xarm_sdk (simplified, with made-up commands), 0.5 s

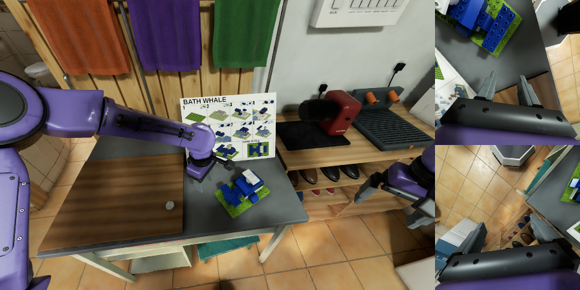R 350 -376 237, 0 0 -100, 50 86 0, 94. L 469 78 117, 0 -1 -100, -90 44 0, 45. Base. Camera 132 6 634, 71 5 -70, 7 -100 0
right.set_servo_cartesian([350.4, -376.4, 236.9, -179.9, -0.1, 149.9])
right.set_gripper_position(850)
left.set_servo_cartesian([468.6, 78.0, 117.3, -179.9, -0.3, -115.9])
left.set_gripper_position(404)
base.move(0.0, 0.0, 0.0)

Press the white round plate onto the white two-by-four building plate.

right.set_servo_cartesian([350.5, -376.4, 237.0, -179.9, -0.1, 149.9])
left.set_servo_cartesian([428.4, 195.2, 89.4, -180.2, -0.3, -99.7])
base.move(0.1, 0.0, 0.0)
